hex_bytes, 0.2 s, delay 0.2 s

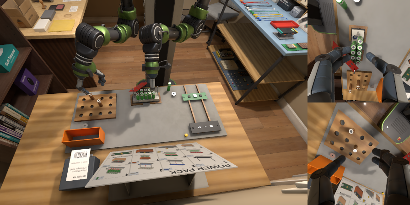R -269 528 427, 0 100 0, 67 0 75, 63, tips 0 -41 146, 12 40 147, -12 39 147. L 5 540 459, -1 100 1, 12 1 -99, 35, tips 0 26 145, 12 -26 146, -12 -26 146. Base. Camera 688, 3 84 55, 100 -3 0

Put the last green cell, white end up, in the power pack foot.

7F680F802800800800C1E80084F8018007B68028007B6802810803801800800800B1A800800800800800800800800800800800800
